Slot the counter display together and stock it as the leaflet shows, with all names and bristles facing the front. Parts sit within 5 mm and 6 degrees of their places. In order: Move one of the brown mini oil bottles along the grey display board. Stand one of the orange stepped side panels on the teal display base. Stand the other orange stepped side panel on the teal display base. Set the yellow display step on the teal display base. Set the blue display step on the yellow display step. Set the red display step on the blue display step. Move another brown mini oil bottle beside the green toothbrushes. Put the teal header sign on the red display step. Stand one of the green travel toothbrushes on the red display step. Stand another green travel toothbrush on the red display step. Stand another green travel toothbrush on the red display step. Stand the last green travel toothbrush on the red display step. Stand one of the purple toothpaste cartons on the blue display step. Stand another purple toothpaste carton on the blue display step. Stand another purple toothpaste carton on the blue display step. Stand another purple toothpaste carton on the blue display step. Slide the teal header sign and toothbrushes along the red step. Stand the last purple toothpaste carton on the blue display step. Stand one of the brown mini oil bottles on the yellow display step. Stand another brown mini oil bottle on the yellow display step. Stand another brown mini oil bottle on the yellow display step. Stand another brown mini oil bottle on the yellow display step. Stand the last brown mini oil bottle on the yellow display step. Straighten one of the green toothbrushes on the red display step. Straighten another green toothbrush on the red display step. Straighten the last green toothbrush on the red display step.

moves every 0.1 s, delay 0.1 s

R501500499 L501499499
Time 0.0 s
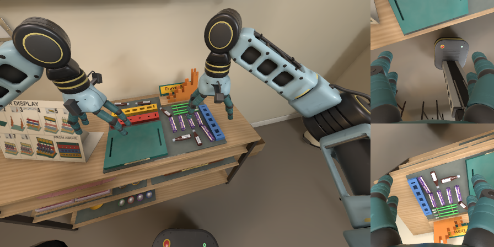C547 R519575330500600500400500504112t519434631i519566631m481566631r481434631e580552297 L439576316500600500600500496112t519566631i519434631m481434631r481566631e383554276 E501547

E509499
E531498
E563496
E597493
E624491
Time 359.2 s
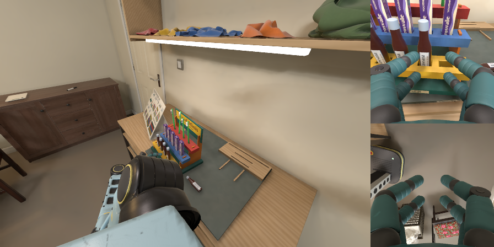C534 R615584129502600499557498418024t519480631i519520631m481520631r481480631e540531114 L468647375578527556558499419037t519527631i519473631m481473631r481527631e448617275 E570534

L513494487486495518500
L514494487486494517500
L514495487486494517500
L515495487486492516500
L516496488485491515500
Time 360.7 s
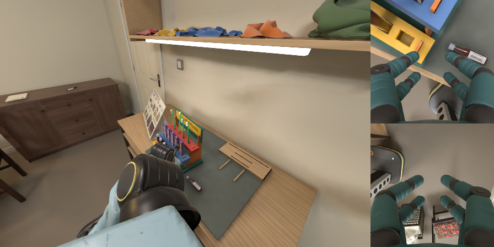C534 R615584129502600499557498418024t519480631i519520631m481520631r481480631e540532114 L489647359516593533591500458037t519527631i519473631m481473631r481527631e442613275 E570534

L521505495487480504500e518514533
L521506496488479503500
L520507496489479502500
L520507497490479501500
L519507498491479500500
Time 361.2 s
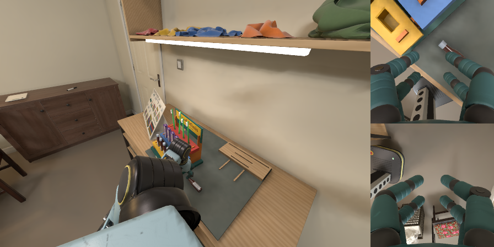C534 R615584129502600499557498418024t519480631i519520631m481520631r481480631e540532114 L497649356502598518599500487037t519527631i519473631m481473631r481527631e450619288 E570534

L518507498492478500500
L517508498492477500500
L516508498493477499500
L514508498494477499500
L513508499496477498500
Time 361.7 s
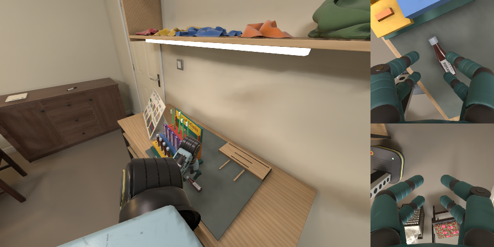C534 R615584129502600499557498418024t519480631i519520631m481520631r481480631e539532113 L505653355498600506598500521037t519527631i519473631m481473631r481527631e463624293 E570534

L512508499497477498500
L510508499497477498500
L508508498498478499500
L506507498498479499500
L504506499499483499500
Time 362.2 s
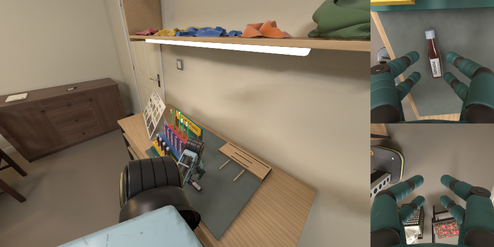C534 R615584129502600499557498418024t519480631i519520631m481520631r481480631e539532113 L510656354499600501585500553037t519527631i519473631m481473631r481527631e474627291 E570534

L503504499499487499500
hold
L500501500500497500500
L499500500500499500500
hold
